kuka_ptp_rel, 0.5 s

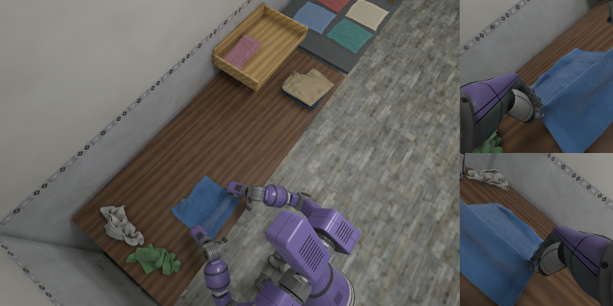R joints 49 26 -26 115 17 -77 24, 548 -124 79, 19 4 -98, 96 19 19, 0, tips 15 39 125, 20 55 127, 4 52 125, -12 47 122. L joints 50 31 -27 116 20 -74 26, 547 145 79, 19 -3 -98, -96 19 -19, 0, tips 17 -38 125, 24 -53 126, 5 -53 126, -13 -47 121. Torso joints 418. Base. Camera 311 231 1583, 24 -33 -91, -79 -62 2

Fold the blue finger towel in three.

R: PTP_REL {A1 -1.24, A2 -1.22, A3 -0.79, A4 -4.80, A5 -2.78, A6 5.74, A7 -0.04}
L: PTP_REL {A1 -1.24, A2 -1.48, A3 -0.76, A4 -4.75, A5 -2.68, A6 5.39, A7 -0.13}
L: GRIP(0.0)
